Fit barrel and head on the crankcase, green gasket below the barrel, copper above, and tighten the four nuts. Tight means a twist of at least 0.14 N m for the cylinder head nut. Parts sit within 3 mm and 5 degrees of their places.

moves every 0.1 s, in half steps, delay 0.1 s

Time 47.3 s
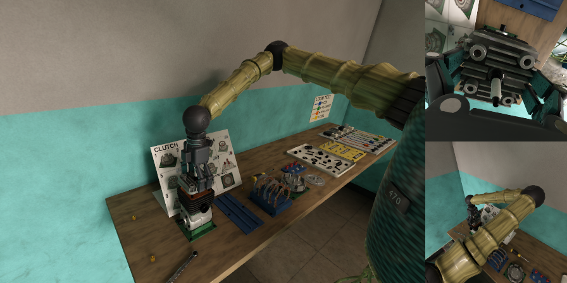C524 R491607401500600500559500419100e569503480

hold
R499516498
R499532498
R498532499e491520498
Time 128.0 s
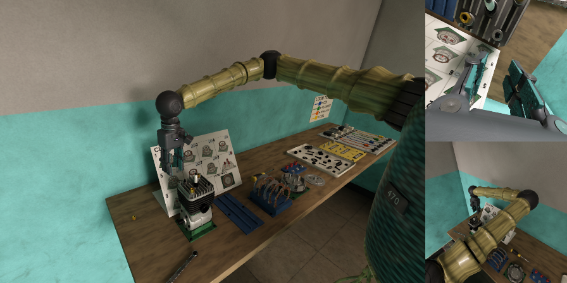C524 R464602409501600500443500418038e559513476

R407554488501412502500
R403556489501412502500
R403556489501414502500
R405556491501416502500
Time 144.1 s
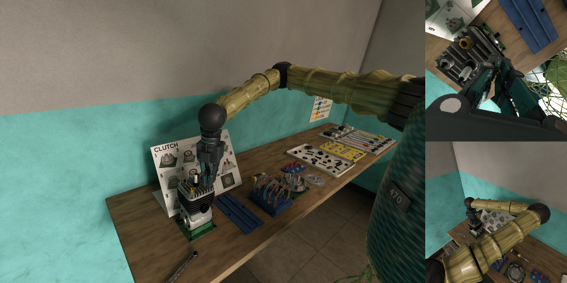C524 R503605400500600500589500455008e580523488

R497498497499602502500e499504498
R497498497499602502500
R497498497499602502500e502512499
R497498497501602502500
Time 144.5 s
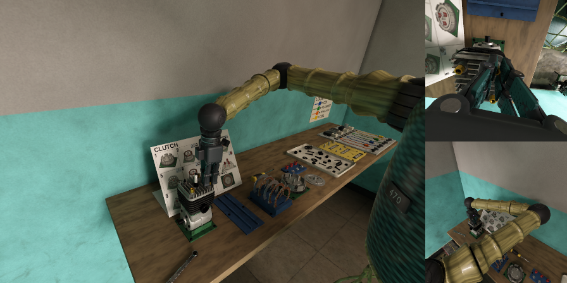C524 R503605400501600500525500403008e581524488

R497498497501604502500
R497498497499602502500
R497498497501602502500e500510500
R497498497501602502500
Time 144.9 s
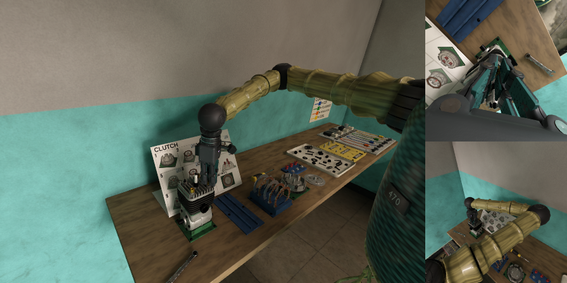C524 R503605400501600500450501413008e581525488

R497498497499602502500
R497498497499604502500
R497498497501602502500e501510502
R497498497501602502500
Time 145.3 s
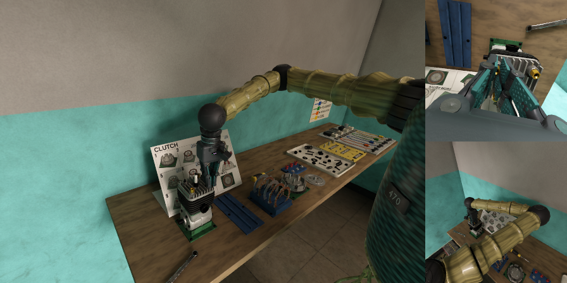C524 R503605400500600500407501463008e581525488

R497498497499602502500
R497498497501588502500
R497498497501566502510e501506502
R497498497499538502500
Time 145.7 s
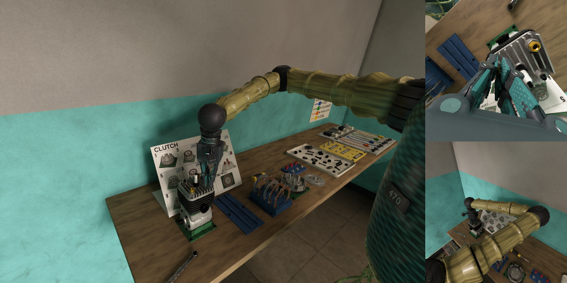C524 R503605400500600500406500534008e581527488

R497498497500516500500
hold
hold
hold
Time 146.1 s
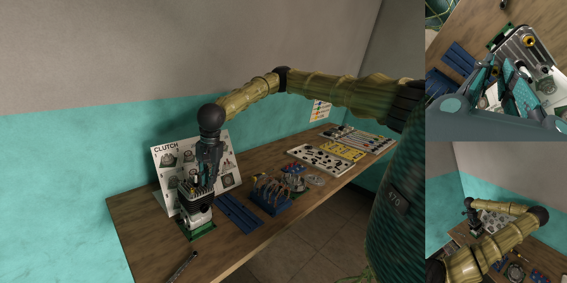C524 R502605399500600500409500541018e581527488

hold
R500498500501492502500
R500496500500458500500
R499494498500420500500
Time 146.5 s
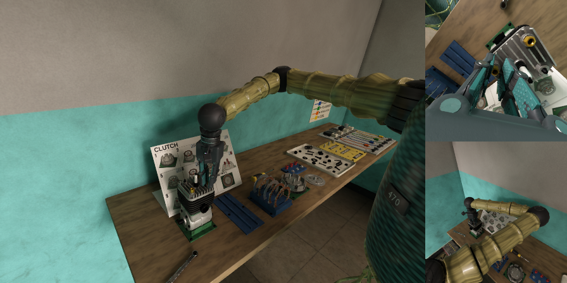C524 R502604399500600500404500528018e581526488

R499492498500402500500e500496500
R502492499500402500500e502498499
R500494500500400500500e499496498
R500498500500400500500
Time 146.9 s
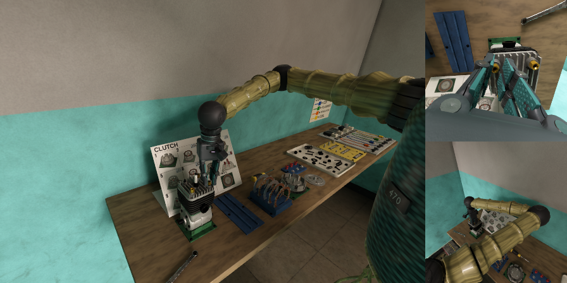C524 R502603399500600500411500454018e581525488

R499500498500400500500
R499498498502400499500e498494501
R499498498502400499500
R500500500500400500500e502500501
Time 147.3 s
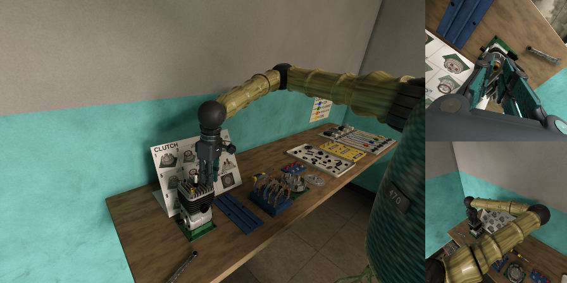C524 R502603399500600500459500409018e581524488

R502500499500400500500
R502500499500400500500
R499498498500400500500e500498500
R499500498500402500500
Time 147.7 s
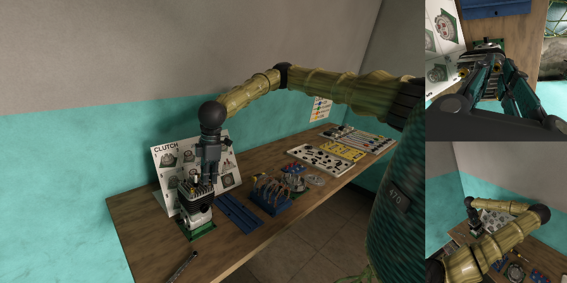C524 R502603399500600500543500410018e581523488

R499500498502400499500
R500498500502400499500e498496499
R500498500500400500500
R499500498500398500500
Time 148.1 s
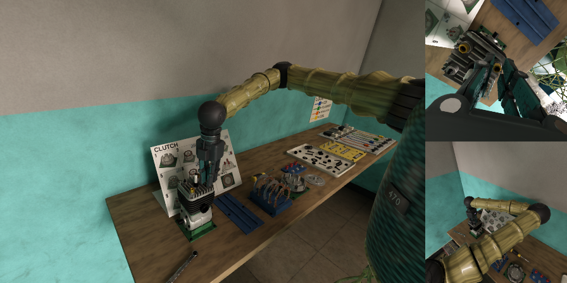C524 R502603399500600500593500464018e581522488

R499500498500400500500e498496499
R499500498502400499500
R500500500502400499500e498500499
R502500499500400500500
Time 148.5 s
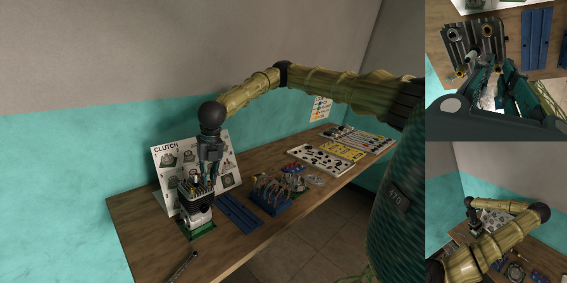C524 R502603399500600500595500530018e581521488

R502500499500400500500
R499498498500400500500e500498500
R499502498502400499500
R500504500502400499500
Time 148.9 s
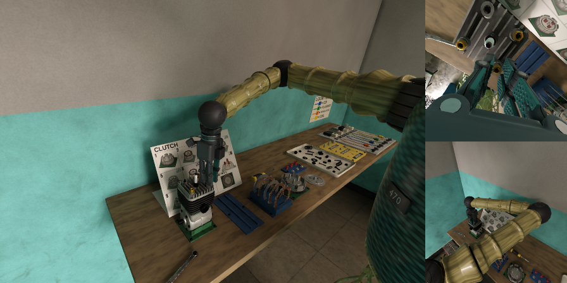C524 R502603399500600500539500592018e581521488

R499506498500414500500e498500499
R499506498500438500482
R500506500500464500500
R499502498500486500500
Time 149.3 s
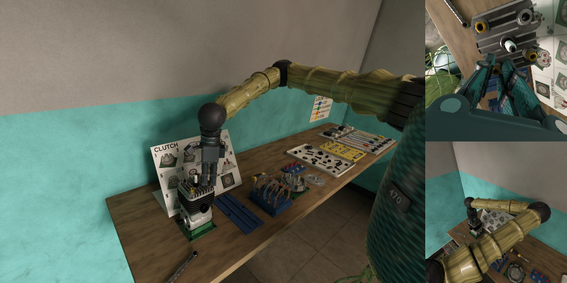C524 R503605400500600500491500600009e580521488

hold
hold
hold
R498500499500544500500
R498500499500586500500e500506500
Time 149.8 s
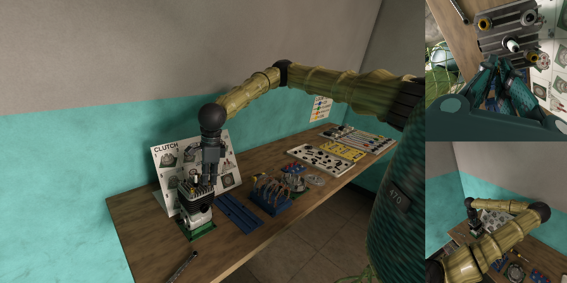C524 R503605400500600500494500600008e580520487

R497500497501600502500
R497500497501602502500e498508499
R497500497500604500500
R497500497499602502500
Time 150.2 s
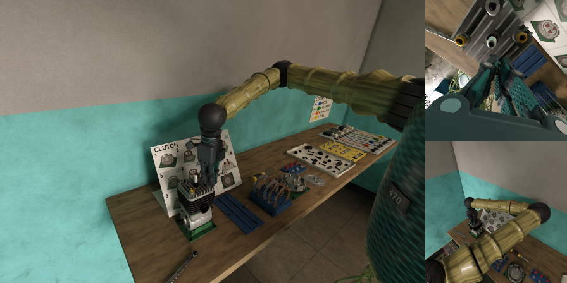C524 R503605400500600500563500577008e580522488

R497500497501602502500e500508500
R497500497500602500500
R497500497499602502500
R497500497499604502500e505508503
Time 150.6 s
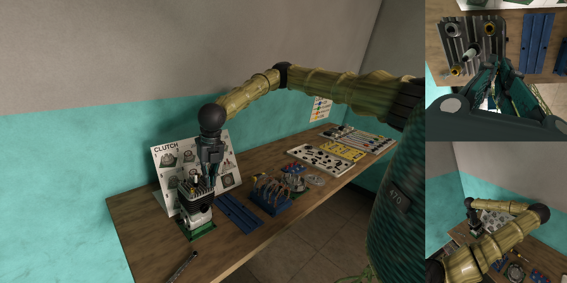C524 R503605400500600500599499512008e581522488

R497500497498604501500
R497500497498602501500
R497500497501602502500
R497500497501602502500e500512500
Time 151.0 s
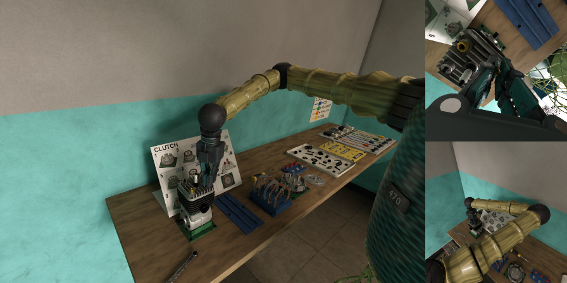C524 R503605400501600500580500439008e580523488

R497500497499602502500
R497500497499604502500
R497500497499604502500e502508501
R497500497499604502500
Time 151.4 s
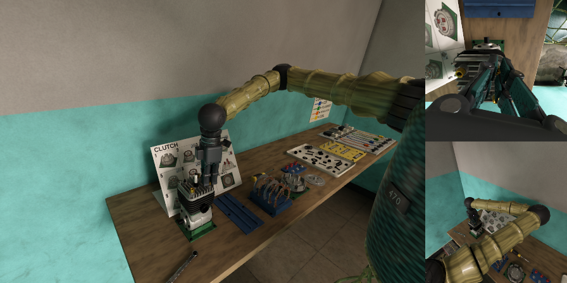C524 R503605400500600500515500401008e581525488

R497500497501602502500
R497500497501602502500e501508502
R497500497499602502500
R497500497499604502500
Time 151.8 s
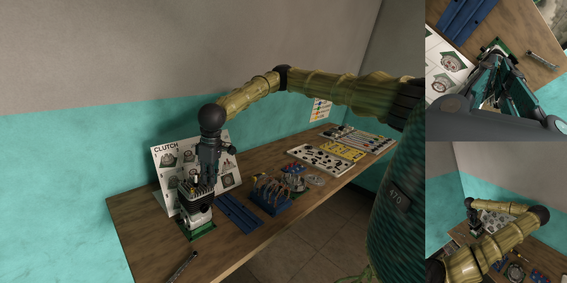C524 R503605400501600500442501419008e581526488

R497500497501602502500
R497500497501602502500
R497500497501602502500
R497500497501604502500
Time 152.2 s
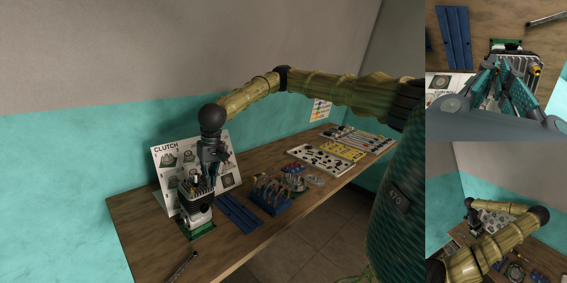C524 R503605400500600500402500482008e581526488

R497500497501588502500
R497500497501564502510
R497500497501538502500
R498500499500516500500
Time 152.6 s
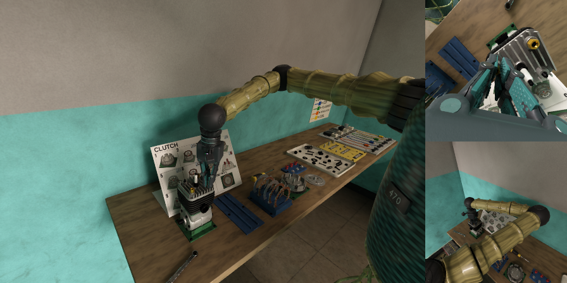C524 R502605399500600500407500538018e581525488

Re507520504
Re507520504
hold
hold
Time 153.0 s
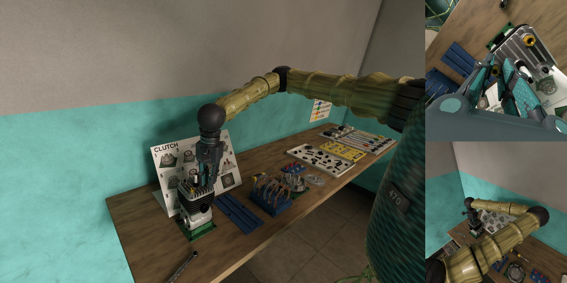C524 R502605399500600500409500541018e581527488

hold
R501496498500458500500e502502501
R501492498500416500500
R500492500500402500500
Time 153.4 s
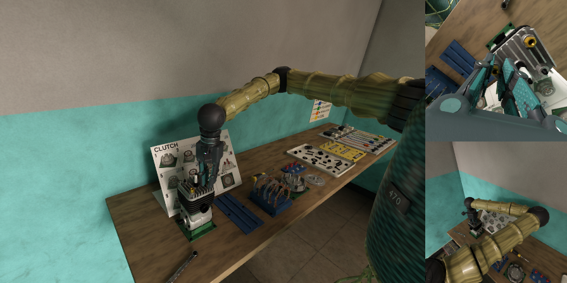C524 R502604399500600500402500520018e581527488

R499492498500400500500e501494502
R499494498500400500500
R500498500500402500500
R500500500500400500500e500498500
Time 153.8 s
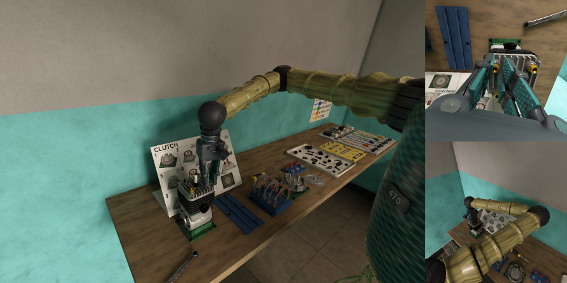C524 R502603399500600500411500455018e581526488

R499500498500400500500
R499500498500400500500e498498499
R501498498502400499500
R502500499502400499500e498498499
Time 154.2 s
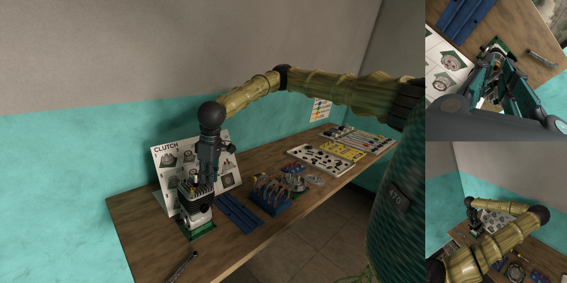C524 R502603399500600500476500403018e581524488

R500500500500400500500
R500498500500400500500
R499498498500400500500e500498500
R499500498500400500500
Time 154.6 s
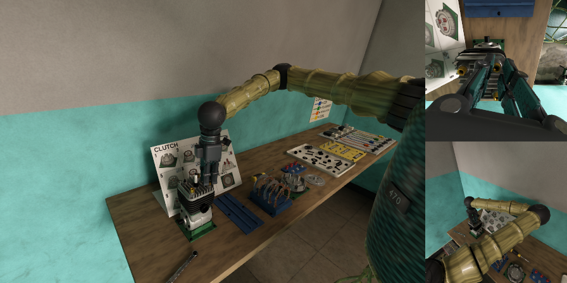C524 R502603399500600500550500414018e581524488

R500500500500400500500
R500498500500400500500e500494500
R501500498500400500500
R499500498500400500500e500500500
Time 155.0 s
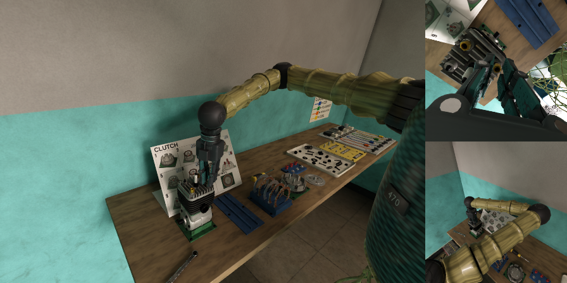C524 R502603399500600500596500473018e581523488

R499500498502400499500
R500498500502400499500
R500498500500400500500e502496501
R499500498500402500500
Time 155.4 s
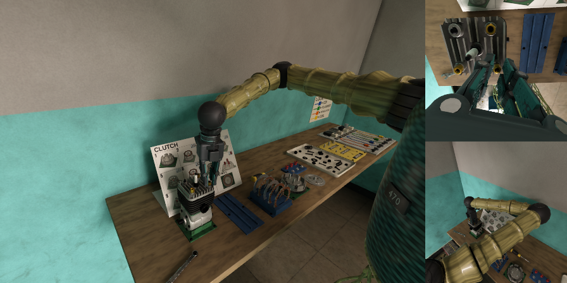C524 R502603399500600500588500548018e581522488

R499500498500400500500
R499502498500398500500e500500500
R502506499502400499500
R502506499502416499500
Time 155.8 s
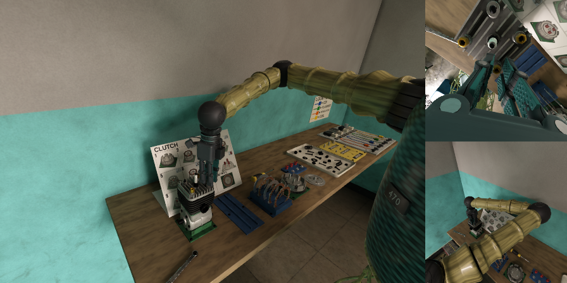C524 R502603399500600500539500592018e581522488

R499506498500438500482
R499504498500464500500
R499502498500486500500
hold
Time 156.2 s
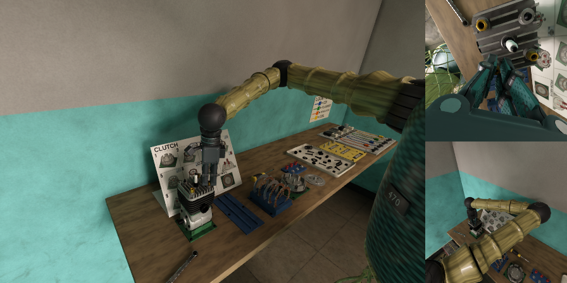C524 R503605400500600500491500600008e580521487

hold
hold
R498502499501542502500e500508500
R498502499500586500500
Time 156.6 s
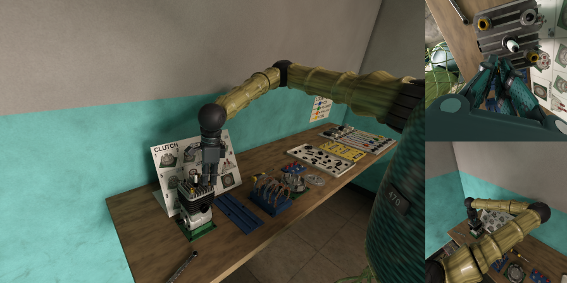C524 R503605400500600500502500600008e580521488

R498502499500602500500e503510503
R497502497501602502500
R497502497501602502500
R497502497499602502500e502504501
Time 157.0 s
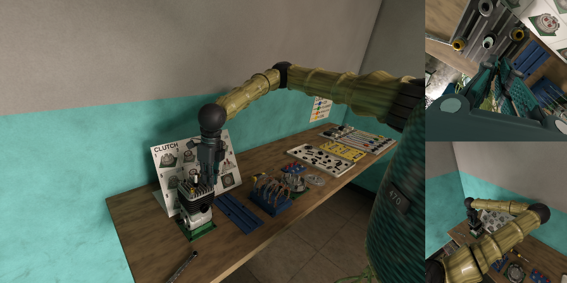C524 R503605400500600500564499577008e580523488

R497502497499602502500
R497502497498602501500e502512501
R497502497498602501500
R497502497501602502500
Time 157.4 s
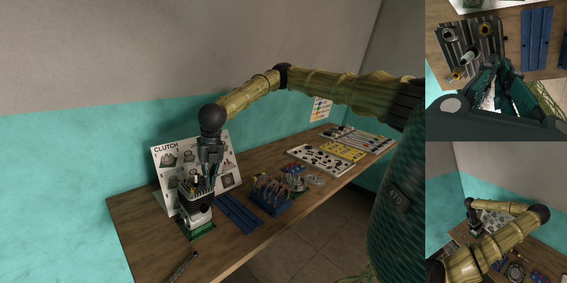C524 R503605400500600500600500502008e581524488

R497502497501602502500e503506503
R497502497499604502500
R497502497499602502500
R497502497499602502500e502510501
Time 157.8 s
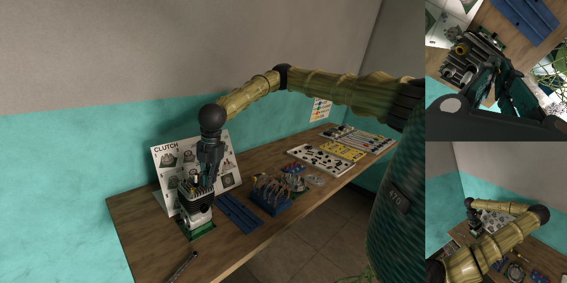C524 R503605400500600500573500432008e581524488

R497502497499602502500
R497502497499604502500
R497502497499604502500e502508501
R497500497499602502500
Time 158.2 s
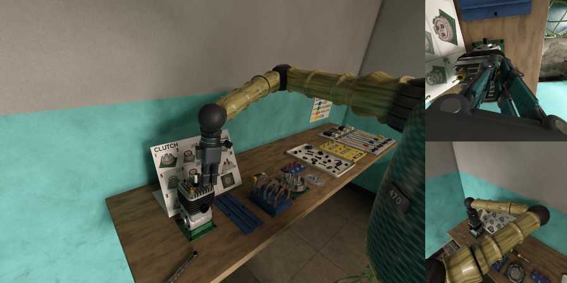C524 R503605400500600500506500400008e581526488

R497500497499602502500
R497502497501604502500e501508502
R497502497501602502500
R497502497499602502500
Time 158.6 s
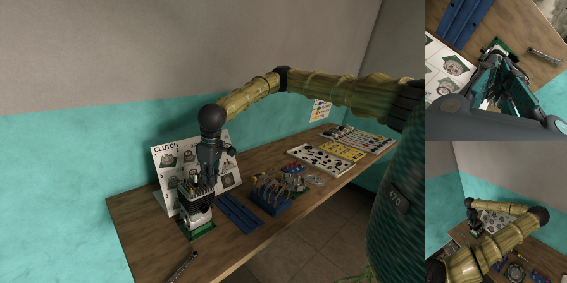C524 R503605400500600500435501424008e581527488

R497502497499602502500
R497502497501604502500
R497502497501604502500
R497502497499602502500
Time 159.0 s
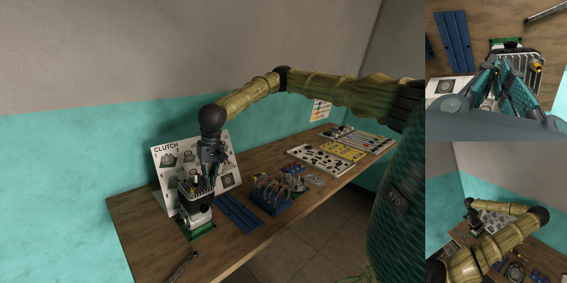C524 R503605400500600500400500491008e581526488

R497502497499588502500
R497500497500564500510
R497500497500538500500
Re507524504
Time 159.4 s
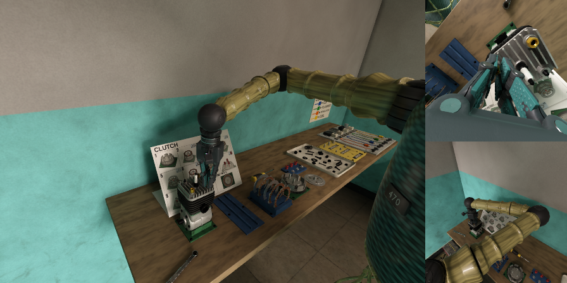C524 R502605399501600500407500537014e581526488

Re507526502
hold
hold
hold
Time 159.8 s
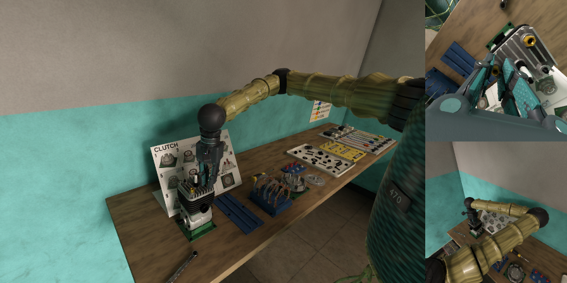C524 R502605399500600500409500540018e581529488

hold
hold
hold
hold
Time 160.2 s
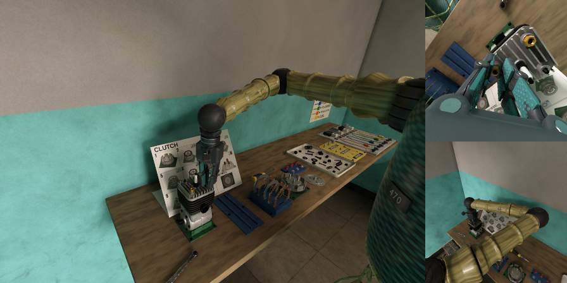C524 R502605399500600500409500541018e581529488

R500496500500458500500
R500492500500416500500
R499492498500402500500e500496500
R499492498500400500500e500498500
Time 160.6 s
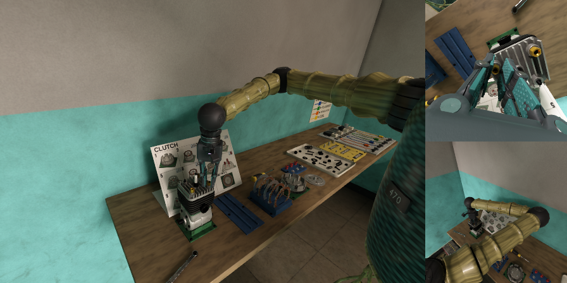C524 R502604399500600500400500491018e582528488

R499494498500400500500e500496500
R500496500500400500500
R502500499500400500500
R499500498500400500500e498496501
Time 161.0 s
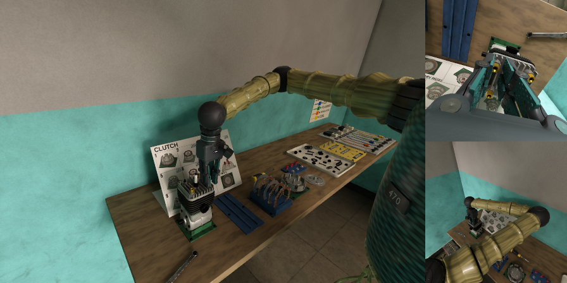C524 R502603399500600500434500425018e582526488

R499498498500400500500
R500500500502400499500
R500500500502400499500e501500502
R501500498500400500500
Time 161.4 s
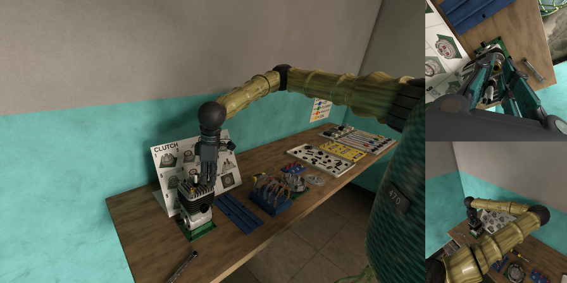C524 R502603399500600500505500400018e581526488

R501500498500400500500
R500498500500402500500e500494500
R500498500500400500500
R499500498500400500500e500500500
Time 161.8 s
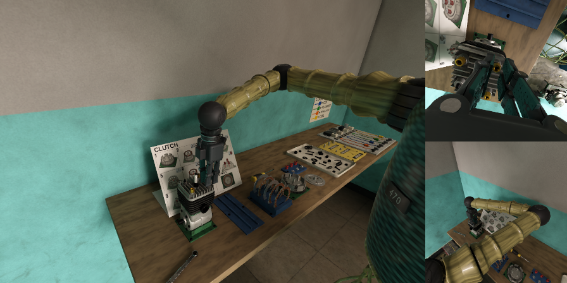C524 R502603399500600500566500425018e581525488

R499500498500400500500
R500498500502400499500
R500498500502400499500e498494499
R499500498500400500500
